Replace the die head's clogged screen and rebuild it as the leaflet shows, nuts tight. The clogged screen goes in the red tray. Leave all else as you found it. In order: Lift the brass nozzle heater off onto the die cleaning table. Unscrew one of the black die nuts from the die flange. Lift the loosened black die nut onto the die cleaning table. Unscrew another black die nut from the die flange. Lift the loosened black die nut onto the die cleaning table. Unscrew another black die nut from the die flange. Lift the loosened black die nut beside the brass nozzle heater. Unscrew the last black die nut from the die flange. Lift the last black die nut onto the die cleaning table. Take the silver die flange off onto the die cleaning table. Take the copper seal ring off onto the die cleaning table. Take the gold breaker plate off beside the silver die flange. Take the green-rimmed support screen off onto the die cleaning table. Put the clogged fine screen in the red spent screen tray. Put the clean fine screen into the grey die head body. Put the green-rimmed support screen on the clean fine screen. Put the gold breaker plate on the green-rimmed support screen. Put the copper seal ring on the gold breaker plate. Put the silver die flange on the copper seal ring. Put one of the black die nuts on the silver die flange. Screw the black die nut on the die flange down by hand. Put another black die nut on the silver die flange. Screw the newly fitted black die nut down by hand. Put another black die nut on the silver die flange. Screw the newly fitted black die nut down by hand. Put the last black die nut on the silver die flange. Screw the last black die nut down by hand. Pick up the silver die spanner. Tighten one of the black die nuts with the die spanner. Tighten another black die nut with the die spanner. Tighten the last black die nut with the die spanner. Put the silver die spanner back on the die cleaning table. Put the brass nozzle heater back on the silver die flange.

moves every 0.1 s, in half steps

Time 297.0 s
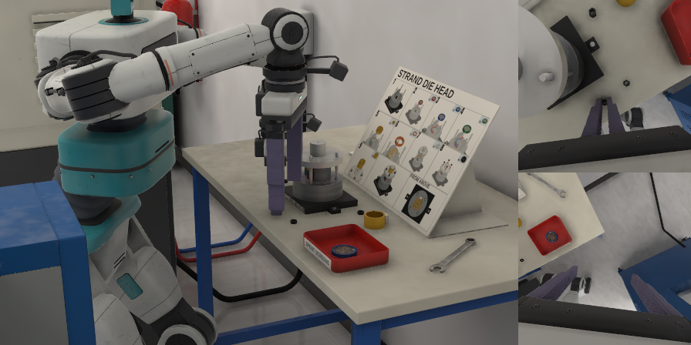C519 R511622582500600500477500403128e441573561 L507675695500600500498500400012e513603769

L500470500500494500500
L501444502500480500500
L500420500500458500500
L503400501500440500500
L505386503500428500500
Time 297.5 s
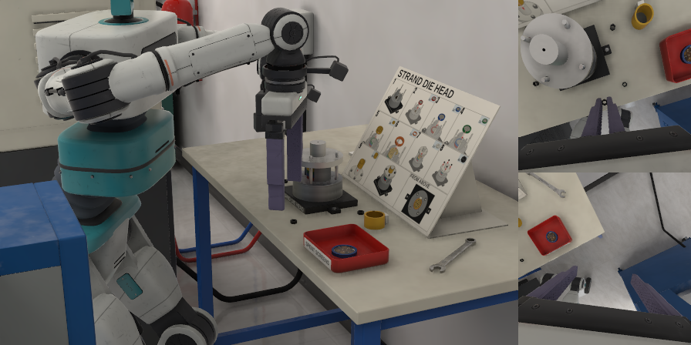C519 R511622582500600500477500403128e441573561 L508657695500600500527500404012e514595770

Re500500500 L518388509500420500500e501438502
L535400518501414502500e496434512
L554428531501416502500e488436527
L575464541500426500500e485460532
L571500538500436500500
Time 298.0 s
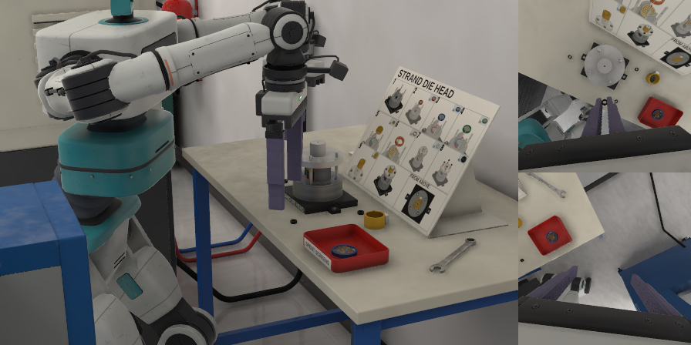C519 R511622582500600500477500403128e441572561 L520634701500600500587500450012e512580775

L551530525500446500500
L528544514501462497500
L510544505501482497500
L503532501
hold
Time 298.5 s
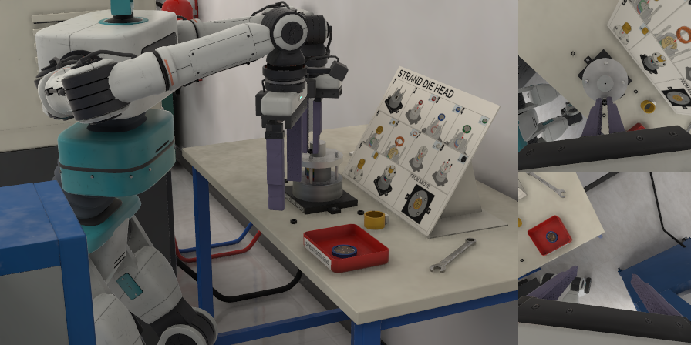C519 R511622582500600500477500403128e441573561 L527644705500600500597500478012e512584778

L500502500
hold
hold
L500502500
L500506500
L500512500
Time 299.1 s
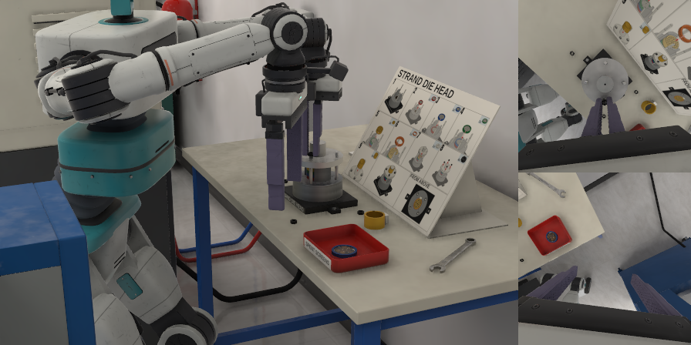C519 R511622582500600500477500403128e441573561 L527645705500600500597500477012e512585778

L500514500
hold
hold
L500500500
hold
L500500500500508500500
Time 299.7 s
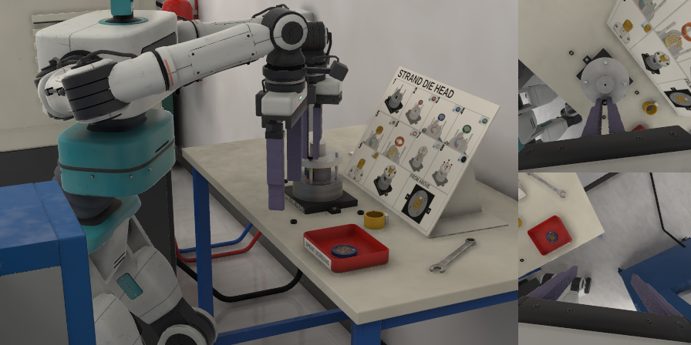C519 R511622582500600500477500403128e441573561 L527646705500600500597500477012e512586778

L500500500500550500500
L500500500500592500500
L500500500500610500500e499496503
L500500500500614500500
L500500500500614500500
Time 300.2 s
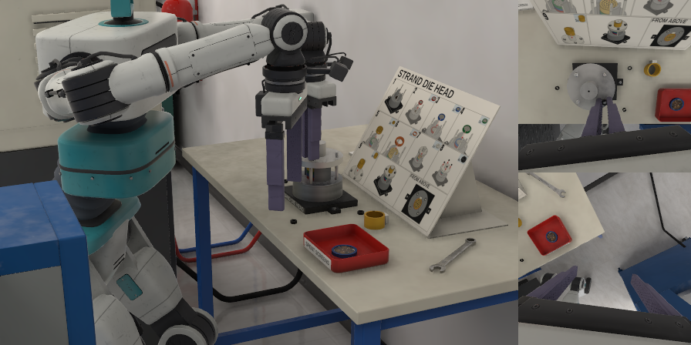C519 R511622582500600500477500403128e441573561 L527647705500600500541500409012e512586778

L500500500500614500500
L500500500500614500500
L500500500500614500500e500498500
L500500500500614500500
L500500500500614500500
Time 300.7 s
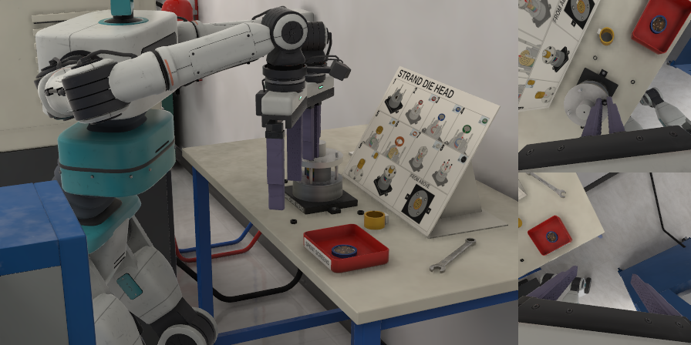C519 R511622582500600500477500403128e441573561 L527647705500600500438500421012e512587778

L500500500502614499500
L500500500502614499500e501498497
L500500500500614500500
L500500500500616500500
L500500500500616500500
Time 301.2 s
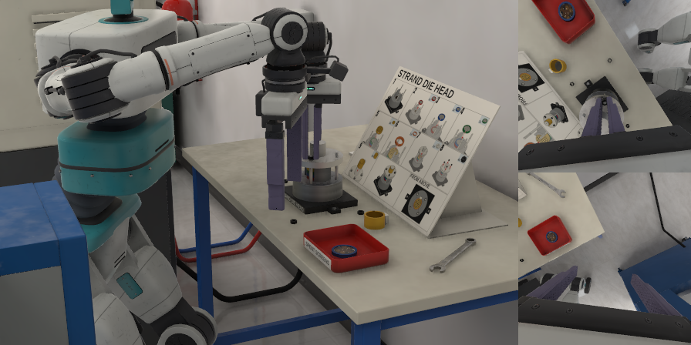C519 R511622582500600500477500403128e441572561 L527647705500600500402500520012e512588778

L500500500500614500500e501500502
L500500500500614500500
L500500500500614500500
L500500500500614500500
L500500500500614500500e501500502
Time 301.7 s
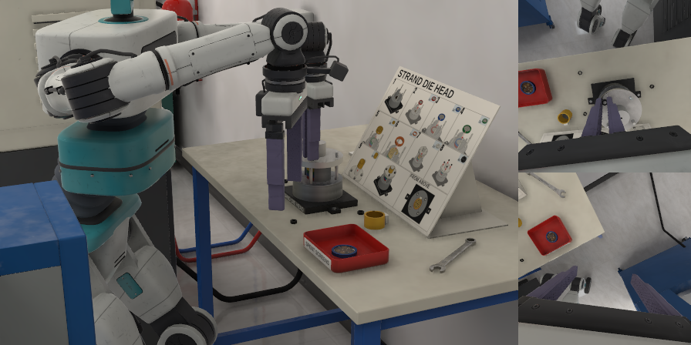C519 R511622582500600500477500403128e441572561 L527647705500600500472500596012e512589778

L500500500500614500500
L500500500500614500500
L500500500500614500500e501498502
L500500500500616500500
L500500500500616500500
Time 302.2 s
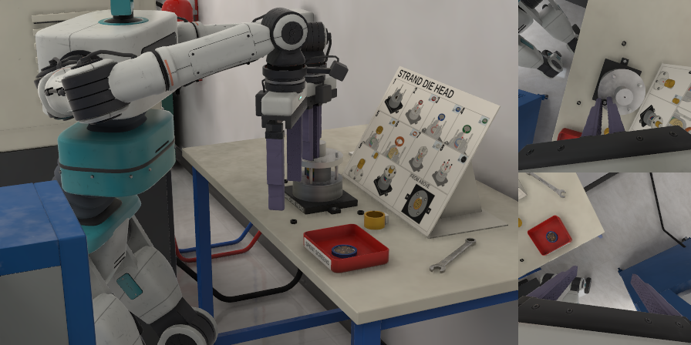C519 R511622582500600500477500403128e441573561 L527647705500600500573499568012e512589778

L500500500500606500500
L500500500500564500500
L500500500501522502500
hold
L500500500500500500500
L500500500500500500510
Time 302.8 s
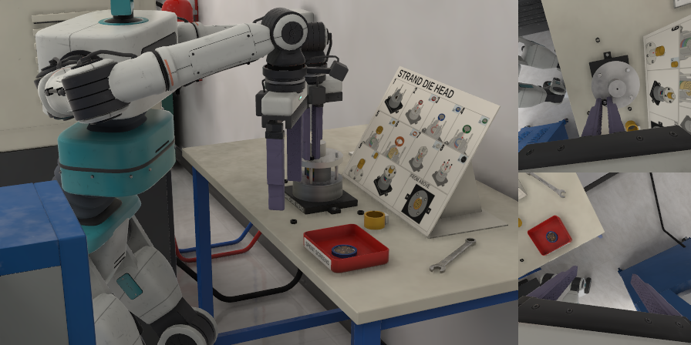C519 R511622582500600500477500403128e441573561 L527647705500600500594500534012e512590778

L500500500500500500507
hold
hold
L500500500500492500500
L500500500500452500500e501492502
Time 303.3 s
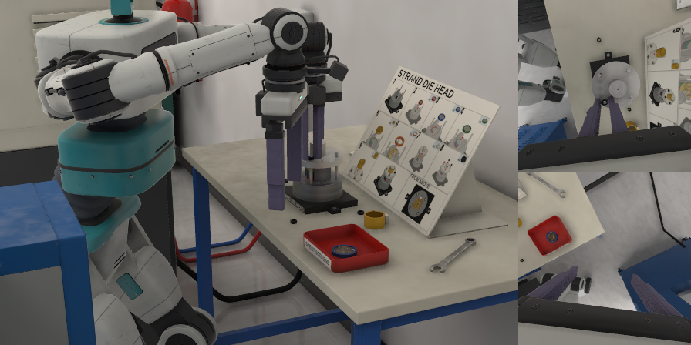C519 R511622582500600500477500403128e441573561 L527647705500600500591500541019e512590778

L500500500500410500500
L500500500500390500500
L500500500500386500500
L500500500500386500500e499498504
L500500500500386500500
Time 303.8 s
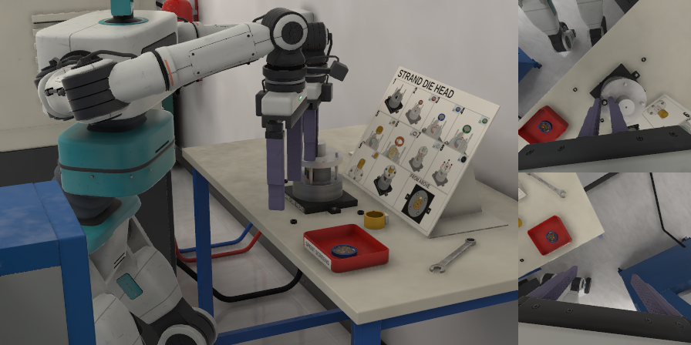C519 R511622582500600500477500403128e441573561 L527647705500600500510500600019e512589778

L500500500500386500500
L500500500500386500500e502496499
L500500500500386500500
L500500500500386500500
L500500500500386500500e502496499
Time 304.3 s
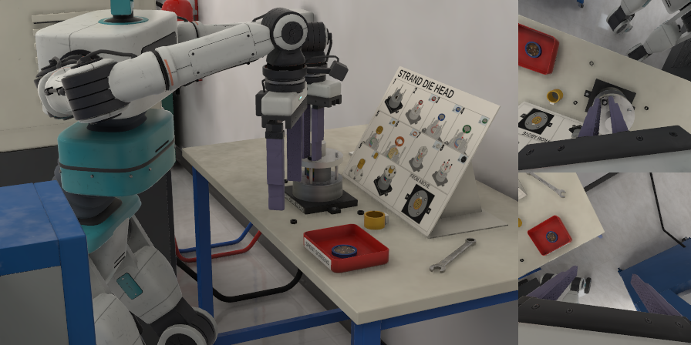C519 R511622582500600500477500403128e441572561 L527647705500600500416500554019e512589778

L500500500500388500500
L498500501500388500500
Re498500501 L498500501501386502500e500494500
L500500500501386502500
L500500500500386500500
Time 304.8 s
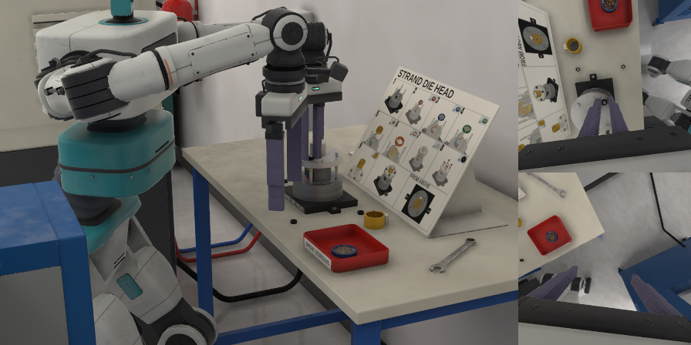C519 R511622582500600500477500403128e441572561 L527647705500600500413500451019e512587778

L500500500500386500500
L500500500500386500500
L500500500500386500500e501492496
L500500500500386500500
L500500500500386500500
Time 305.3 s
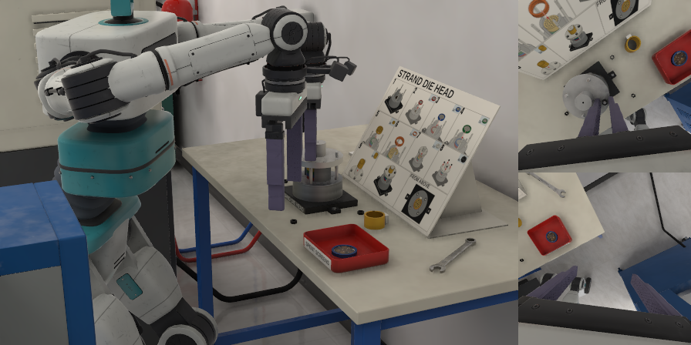C519 R511622582500600500477500403128e441572561 L527647705500600500503500400019e512587778

L500500500500386500500
L500500500498386501500e499494503
L500500500498394501500
L500500500500436500500
L500500500500478500500
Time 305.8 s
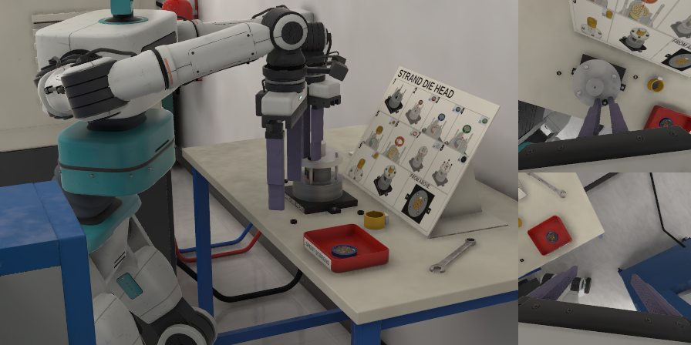C519 R511622582500600500477500403128e441572561 L527647705500600500576500435019e512586778

hold
hold
L500500500500502500481
hold
hold
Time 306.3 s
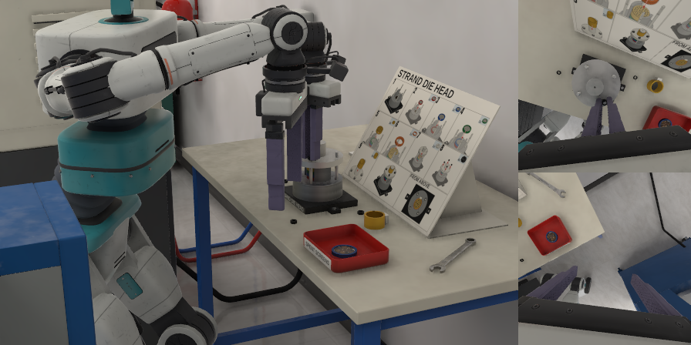C519 R511622582500600500477500403128e441572561 L527647705500600500576500435012e512586778

hold
L500500500500508500500
L500500500500548500500
L500500500500590500500
L500500500500610500500e499498503
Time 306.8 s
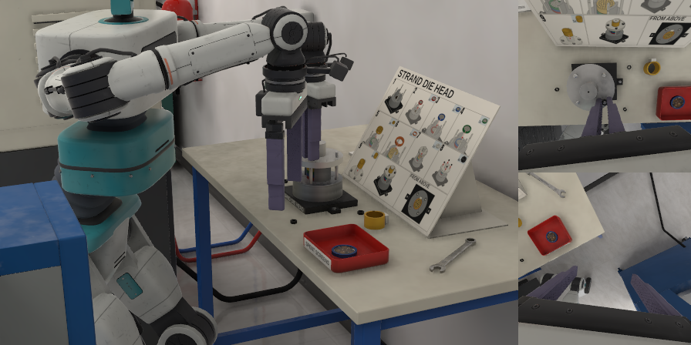C519 R511622582500600500477500403128e441572561 L527647705500600500539500408012e512587778

L500500500500614500500
L500500500500614500500
L500500500500614500500
L500500500500614500500e500498500
L500500500500614500500
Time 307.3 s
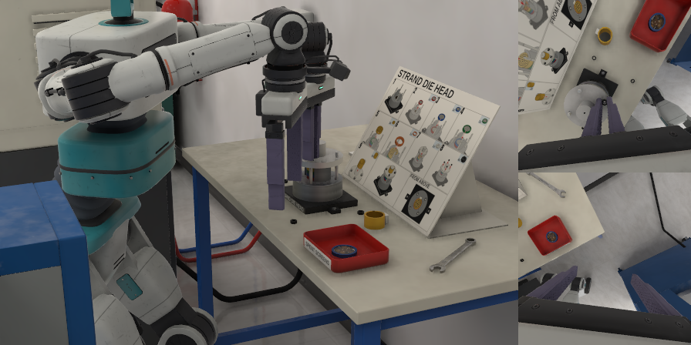C519 R511622582500600500477500403128e441572561 L527647705500600500436500423012e512587778

L500500500500614500500
L500500500500614500500
L500500500499614498500e500500500
L500500500499614498500
L500500500500612500500
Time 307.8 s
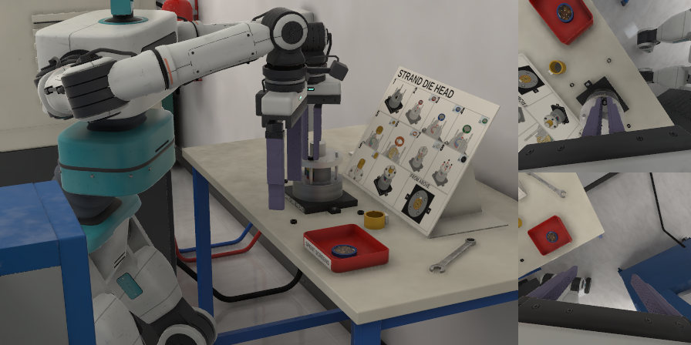C519 R511622582500600500477500403128e441572561 L527647705500600500402500521012e512588778

L500500500500612500500
L500500500500614500500e502500499
L500500500500614500500
L500500500500614500500
L500500500500614500500e501500502
